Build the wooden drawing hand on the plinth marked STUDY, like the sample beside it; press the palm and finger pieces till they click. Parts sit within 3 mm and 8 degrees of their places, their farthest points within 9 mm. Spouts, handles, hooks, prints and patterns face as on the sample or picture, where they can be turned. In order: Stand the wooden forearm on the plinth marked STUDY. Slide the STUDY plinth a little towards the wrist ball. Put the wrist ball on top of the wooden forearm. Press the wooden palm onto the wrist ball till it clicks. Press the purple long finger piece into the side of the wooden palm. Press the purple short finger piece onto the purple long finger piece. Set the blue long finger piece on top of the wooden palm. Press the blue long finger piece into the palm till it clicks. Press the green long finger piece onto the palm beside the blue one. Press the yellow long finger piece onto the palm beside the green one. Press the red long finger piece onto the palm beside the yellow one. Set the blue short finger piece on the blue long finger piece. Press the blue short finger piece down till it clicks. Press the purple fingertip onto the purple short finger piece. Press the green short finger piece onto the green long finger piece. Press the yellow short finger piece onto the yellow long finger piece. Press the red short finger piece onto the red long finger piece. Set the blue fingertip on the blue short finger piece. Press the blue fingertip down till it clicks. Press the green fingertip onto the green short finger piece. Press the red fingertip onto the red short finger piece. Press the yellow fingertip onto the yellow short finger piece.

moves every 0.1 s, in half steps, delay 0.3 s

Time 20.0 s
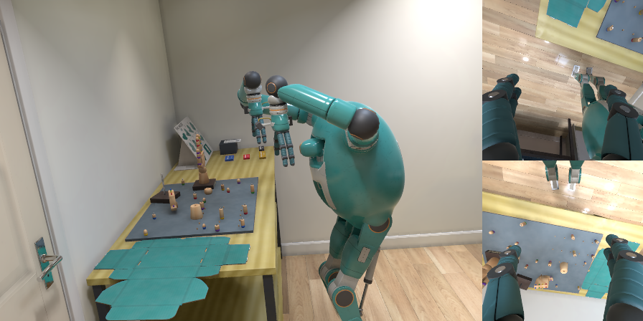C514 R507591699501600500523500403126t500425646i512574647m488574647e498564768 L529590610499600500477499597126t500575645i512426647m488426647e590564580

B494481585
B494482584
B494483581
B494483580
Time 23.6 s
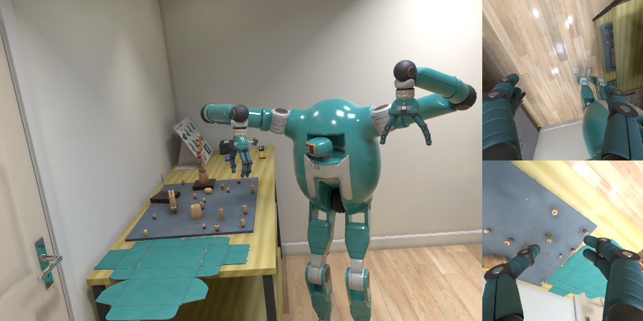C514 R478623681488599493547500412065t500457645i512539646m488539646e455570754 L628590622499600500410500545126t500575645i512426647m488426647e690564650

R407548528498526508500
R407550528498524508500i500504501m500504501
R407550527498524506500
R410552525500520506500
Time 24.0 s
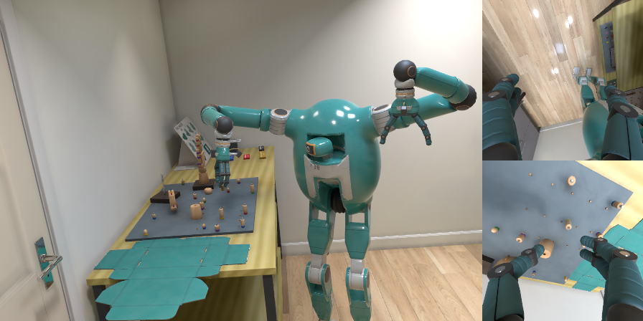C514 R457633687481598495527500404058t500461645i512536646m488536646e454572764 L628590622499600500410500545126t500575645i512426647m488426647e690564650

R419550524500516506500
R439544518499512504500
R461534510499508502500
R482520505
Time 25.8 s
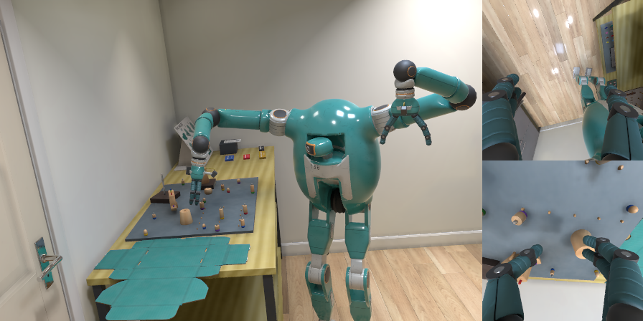C514 R430647691476597498509500400062t500460645i512539647m488539647e453578765 L628590623499600500410500545126t500575645i512426647m488426647e690564650

R481518475499500502500
R492516491
R499506497
hold
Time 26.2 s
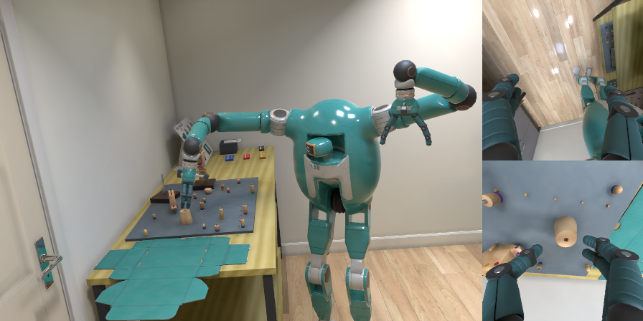C514 R424648681476597498509500400062t500460645i512539647m488539647e453582756 L628590622500600500410500545126t500575645i512426647m488426647e690564650

R500500500
R500502500
R498514499
R498528499
R500534500
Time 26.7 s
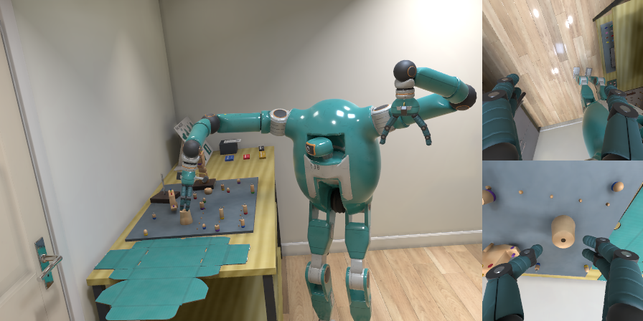C514 R423649681476597498509500400062t500460645i512539647m488539647e453582755 L628590622499600500410500545126t500575645i512426647m488426647e690564650

R501532498
R501526498
R500520500e501500496
hold
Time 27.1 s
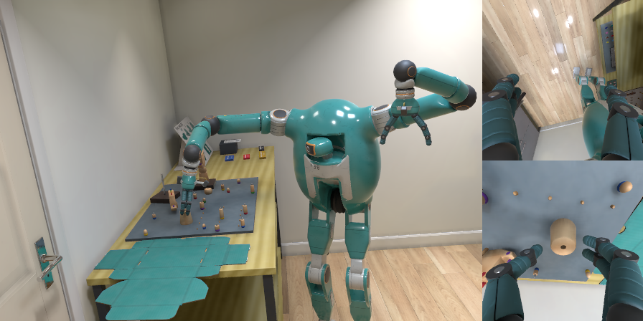C514 R423655680476597498509500400062t500460645i512539647m488539647e453585754 L628590622500600500410500545126t500575645i512426647m488426647e690564650

hold
hold
Rt500504501i500496500m500496500
Rt500512501i500488500m500488500
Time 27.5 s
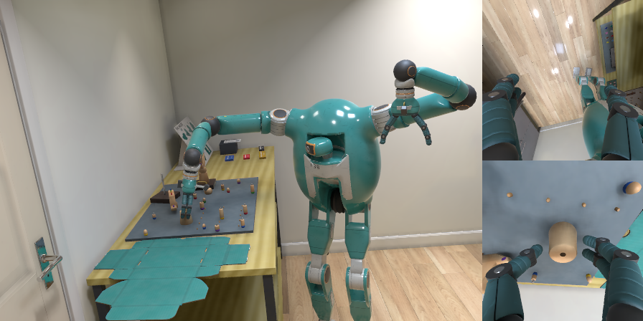C514 R423658680476597498509500400062t500460645i512539647m488539647e453585754 L628590623499600500410500545126t500575645i512426647m488426647e690564650

R500500500t500512500i500488500m500488500
Rt500501500i500499500m500499500
Rt500505499i500495499m500495499
Rt500509497i500493498m500493498
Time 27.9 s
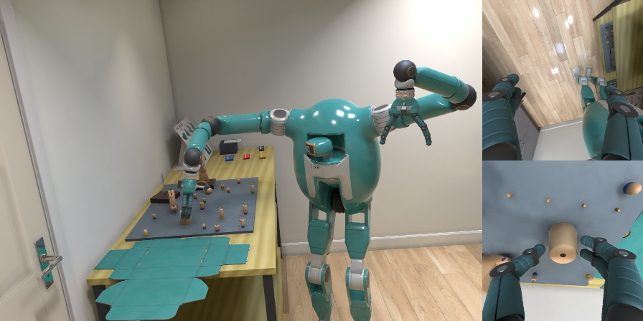C514 R423658680476597498509500400044t500469646i512530647m488530647e453585754 L628590622500600500410500545126t500575645i512426647m488426647e690564650

Rt500514497i500489498m500489498
hold
Rm500491498
Rt500507499i500495499m500494499
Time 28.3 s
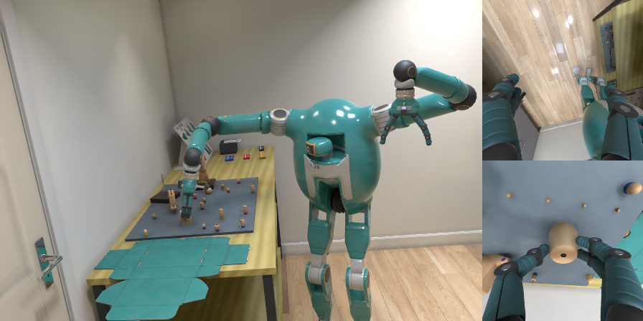C514 R423658680476597498509500400038t500472645i512527646m488528646e453585754 L628590622500600500410500545126t500575645i512426647m488426647e690564650

hold
Rt500507498
hold
R499496502
R496474505
R494450513500502500500
R481432538500504500500
R469428563500504500500
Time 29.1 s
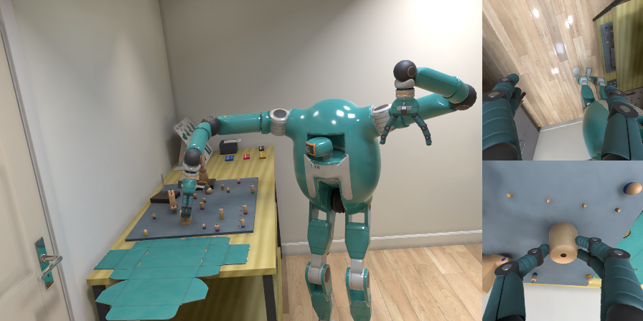C514 R423657681476597498509500400038t500472645i512527646m488528646e453584754 L628590622500600500410500545126t500575645i512426647m488426647e690564650

R459430579500506500500t500509498i500494499m500492499
R459438586500506500500t500510497i500493498m500492498
R456446589500506500500m500491498
R456450591503508499500t500511497i500492498
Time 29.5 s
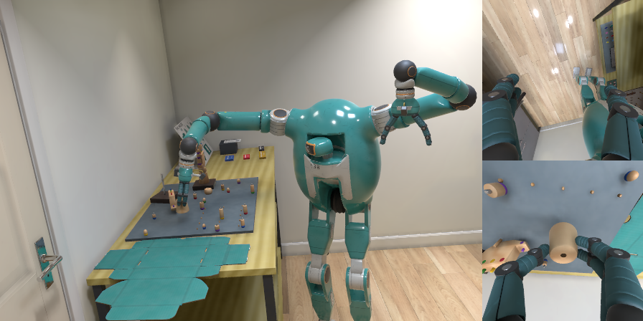C514 R418643690476597498506499400038t500472645i512527646m488528647e453577765 L628590622499600500410500545126t500575645i512426647m488426647e690564650

R455454593503508499500
R453454594500508500500
R453458594500508500500
R454462596502508501500
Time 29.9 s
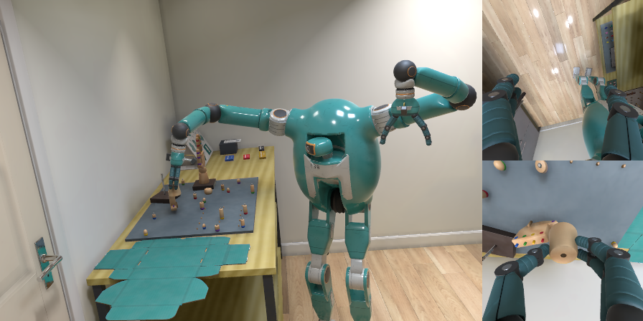C514 R409632709476597500501500400037t500472645i512526646m488527647e457570779 L628590622499600500410500545126t500575645i512426647m488426647e690564650

R454464596502508501500
R451466598500508500500
R451472598500506500500
R451476598502506501500
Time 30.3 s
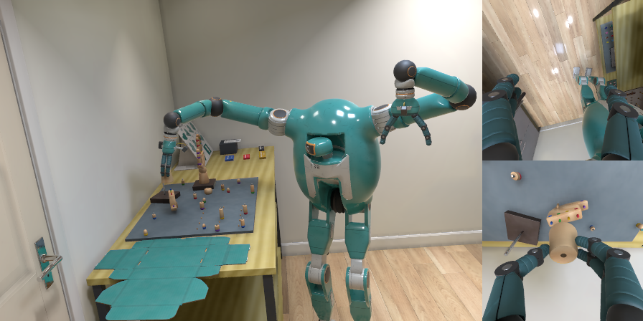C514 R398623730476597501496500400037t500472645i512526646m488527647e461566788 L628590622499600500410500545126t500575645i512426647m488426647e690564650

R454486596502506501500
R456498589
R468510567500504500500
R481522540
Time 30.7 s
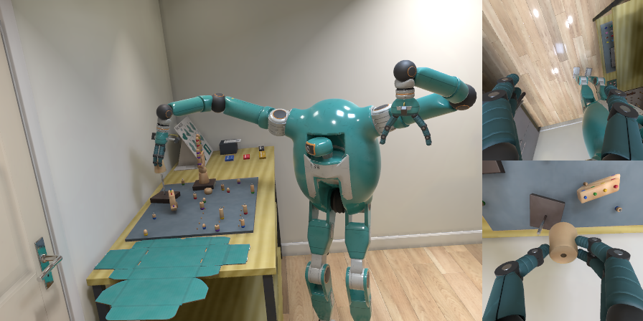C514 R388617751476597502491500400037t500472645i512526646m488527647e464563793 L628590623499600500410500545126t500575645i512426647m488426647e690564650

R493518516
R499506504
hold
hold
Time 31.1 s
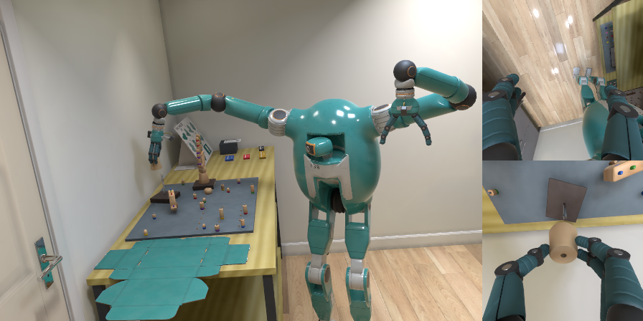C514 R381620763476597503488500401037t500472645i512526646m488527647e464564794 L628590623499600500410500545126t500575645i512426647m488426647e690564650

R511502493
R523504487
R526506485
R523506488
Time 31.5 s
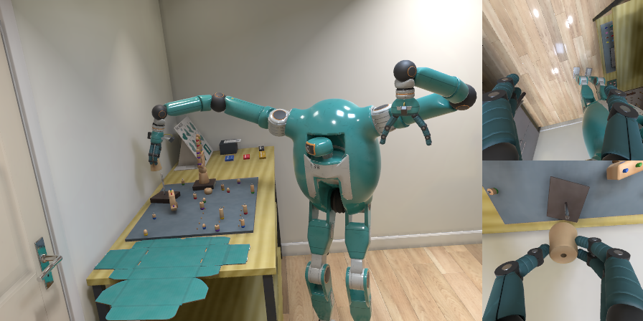C514 R382621763476597503488500401037t500472645i512526646m488527647e464563794 L628590622500600500410500545126t500575645i512426647m488426647e690564650

R518510491
R512512495
R505512497
R501512498
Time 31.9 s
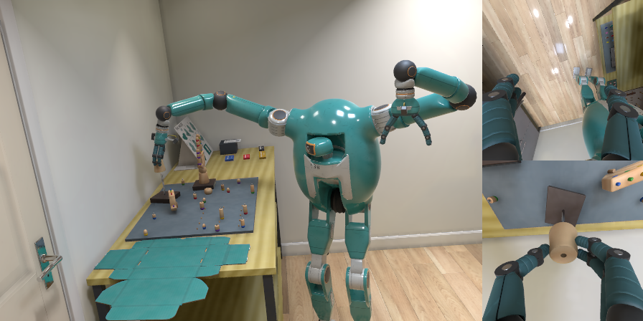C514 R387622761476597503488500401037t500472645i512526646m488527647e466561797 L628590622499600500410500545126t500575645i512426647m488426647e690564650

R500514500
R500512500
R500510500
R501508498
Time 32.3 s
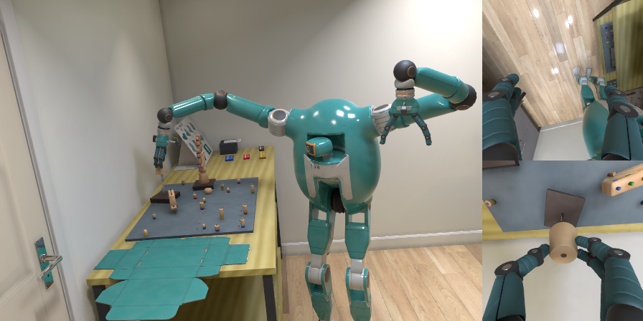C514 R388625760476597503488500401037t500472645i512526646m488527647e466561797 L628590622499600500410500545126t500575645i512426647m488426647e690564650

hold
hold
R500500500
hold
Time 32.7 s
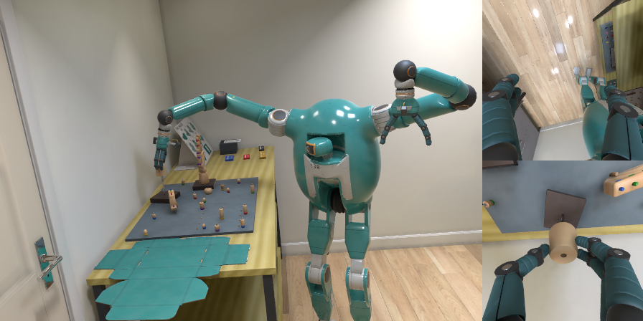C514 R388627760476597503488500401037t500472645i512526646m488527647e466562797 L628590623499600500410500545126t500575645i512426647m488426647e690564650

R500502500
R500514500
R500530500
R501548498
R501560498
R500564500
R501562498
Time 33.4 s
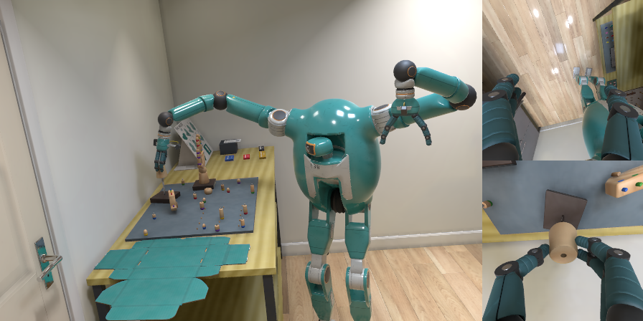C514 R388631760476597503488500401037t500472645i512526646m488527647e466562796 L628590623499600500410500545126t500575645i512426647m488426647e690564650

R501556498
R500544500
R500534500
R500522500
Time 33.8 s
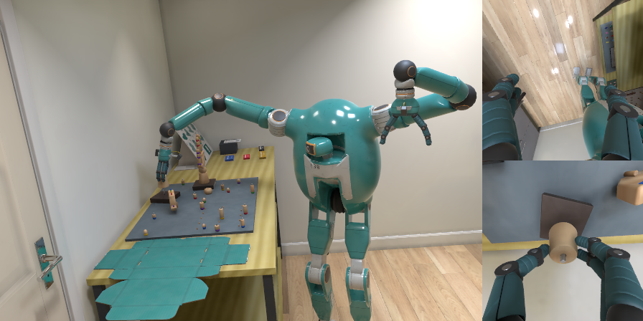C514 R388645760476597503488500401037t500472645i512526646m488527647e464565794 L628590623499600500410500545126t500575645i512426647m488426647e690564650

R500512500
hold
hold
hold
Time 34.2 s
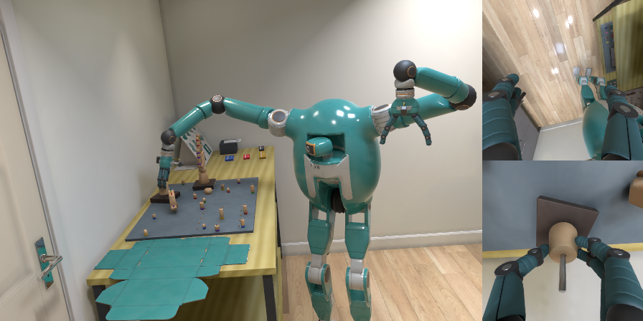C514 R388651760476597503488500401037t500472645i512526646m488527646e463566793 L628590623499600500410500545126t500575645i512426647m488426647e690564650

hold
hold
R498498499
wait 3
R503498499
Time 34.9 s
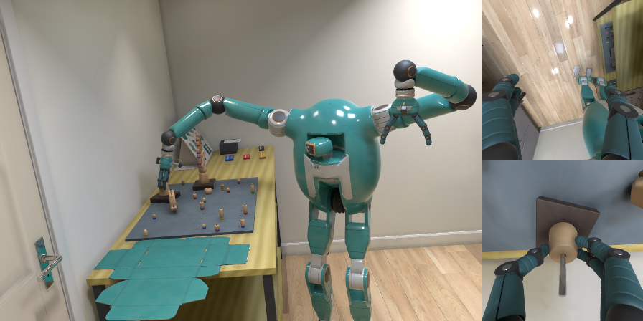C514 R388651760476597503488500401037t500472645i512526646m488527646e463566793 L628590622499600500410500545126t500575645i512426647m488426647e690564650

R507498498502498501500
R509500497
R514500496i500493499m500490497
R516500497
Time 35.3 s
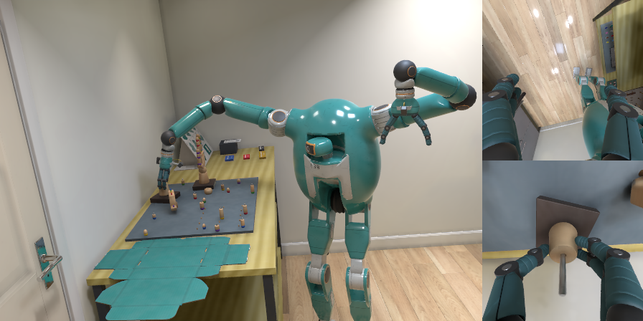C514 R388651760476597503488500401037t500472645i512526646m488527647e463566793 L628590623500600500410500545126t500575645i512426647m488426647e690564650

R515500499i500497500
R515500499t500511497i500501500m500489497
R516500497t500510497i500498499m500489497
R513498500t500508498i500496499m500488497
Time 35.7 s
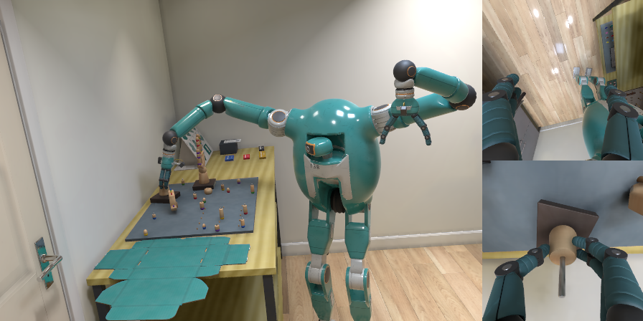C514 R390651760475597504489501401034t500473645i512521645m488528647e464565794 L628590623500600500410500545126t500575645i512426647m488426647e690564650

R511500499i500496499
R510500501t500503500i500498500m500493499
R510500501i500500501m500496501
R510500501t500492503i500507502m500505502e505500510
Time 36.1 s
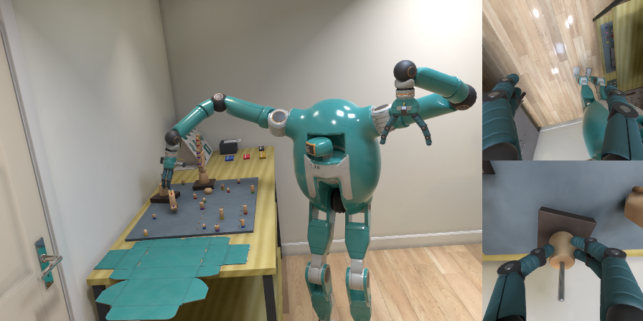C514 R393651760476597504489501401023t500480643i512519645m488523645e465564796 L628590622499600500410500545126t500575645i512426647m488426647e690564650

R510500501
R509500499m500506501
Rm500502500
Rt500499500
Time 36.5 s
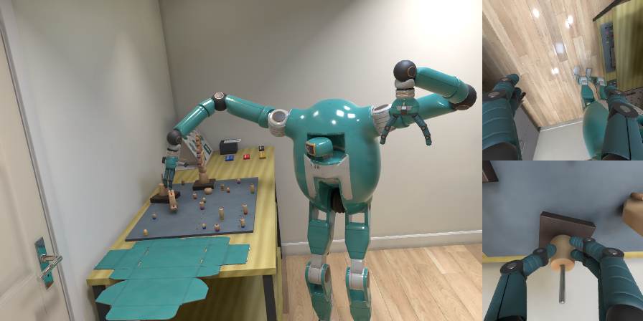C514 R395651760475597504489501401025t500479645i512521646m488522646e466563797 L628590622499600500410500545126t500575645i512426647m488426647e690564650

R500500500
Rt500493500i500507500m500506500
hold
hold
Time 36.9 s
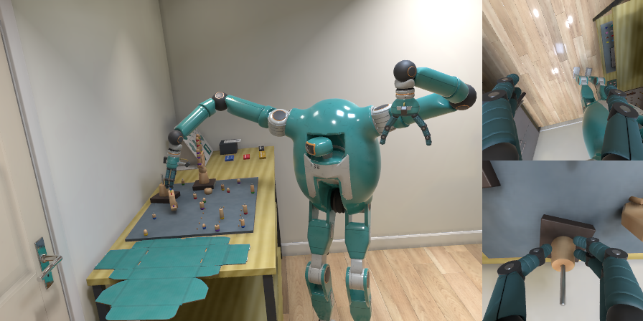C514 R396651759476597504489501401033t500475646i512524646m488525647e466563797 L628590622500600500410500545126t500575645i512426647m488426647e690564650

hold
hold
hold
R500502500500502500500t500491500i500509500m500509500
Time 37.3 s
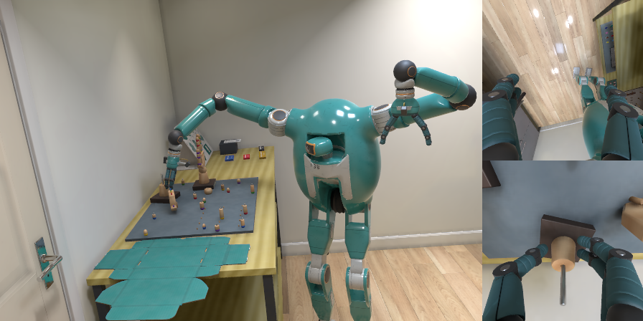C514 R396651759476597504489501401046t500468646i512531647m488531647e466563797 L628590622499600500410500545126t500575645i512426647m488426647e690564650

R498504499500504500500t500483500i500517500m500517500
R498504499500506500500t500476500i500524500m500524500
R498502499500506500500t500474500i500527500m500527500
R499502497500504500500t500475500i500525500m500523500
R499504497499504502500t500484500i500518499m500519499
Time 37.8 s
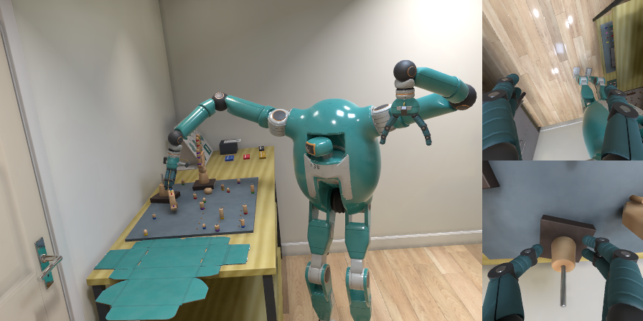C514 R396652760476597504486501401075t500453646i512545647m488545647e466563797 L628590622499600500410500545126t500575645i512426647m488426647e690564650

R499504497499506502500t500489499i500510499
R498504499500506500500
R498504499500506500500t500498499m500501500
R499506497500506500500
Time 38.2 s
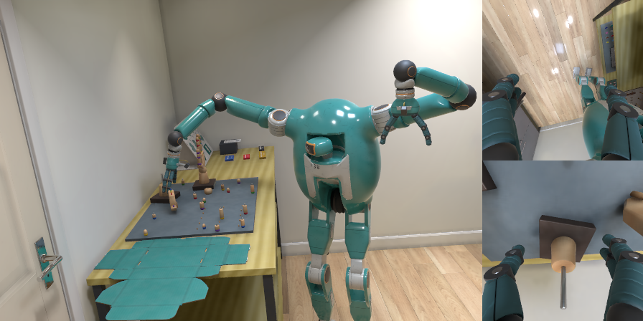C514 R396652759475597505482501402126t500428646i512571647m488572647e465564796 L628590622499600500410500545126t500575645i512426647m488426647e690564650

R499504497500506500500
R496504499500506500500
R496504499499506502500
R498506499499508502500
